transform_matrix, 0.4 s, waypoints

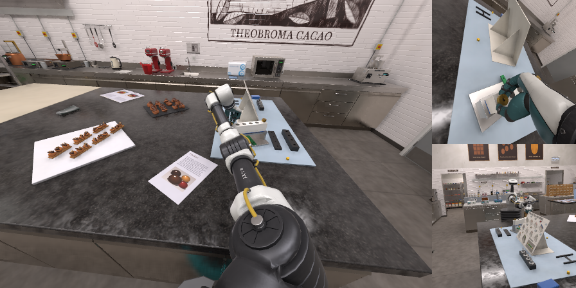R 384 -788 167, 2 1 -100, -10 -99 -1, 20, tips 16 30 123, 24 65 125, 6 66 125, -10 41 57, -22 41 52. Base. Head -58 34. Camera 58 -82 563, 41 -70 -58, -85 -53 3
matrix: 0.995 -0.102 0.018 0.384 -0.102 -0.995 0.009 -0.788 0.017 -0.011 -1.000 0.167; gripper: 0.020; thumb: 0.016 0.030 0.123; index: 0.024 0.065 0.125; middle: 0.006 0.066 0.125; ring: -0.010 0.041 0.057; little: -0.022 0.041 0.052
base: 0.000 0.000 0.000
head: -1.016 0.599

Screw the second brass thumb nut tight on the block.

matrix: 0.981 0.195 0.003 0.381 0.195 -0.981 0.002 -0.788 0.004 -0.001 -1.000 0.167; gripper: 0.027; thumb: 0.016 0.026 0.123; index: 0.024 0.067 0.125; middle: 0.006 0.068 0.125; ring: -0.010 0.041 0.060; little: -0.021 0.040 0.053
